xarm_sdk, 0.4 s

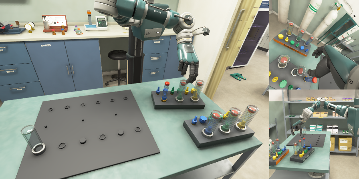R 570 -97 202, 1 2 -100, 94 -34 0, 53, tips 15 13 125, 24 81 125, 6 81 126, -10 40 66, -21 39 59. Base. Camera 952 -562 501, -72 39 -57, 45 89 4
arm.set_servo_cartesian([569.6, -96.8, 201.7, 179.9, -1.0, 70.1])
arm.set_gripper_position(473)
arm.move_thumb(14.8, 12.7, 124.8)
arm.move_index(23.9, 81.1, 125.5)
arm.move_middle(6.0, 81.0, 125.7)
arm.move_ring(-9.8, 39.9, 65.7)
arm.move_little(-21.5, 38.9, 59.4)
base.move(0.0, 0.0, 0.0)

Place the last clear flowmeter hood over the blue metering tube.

arm.set_servo_cartesian([564.4, -200.9, 204.0, 179.9, -0.6, 65.9])
arm.move_thumb(14.3, 12.9, 124.3)
arm.move_index(24.0, 80.2, 124.7)
arm.move_middle(6.4, 81.4, 125.0)
arm.move_ring(-9.8, 39.9, 65.9)
arm.move_little(-21.2, 38.9, 59.5)
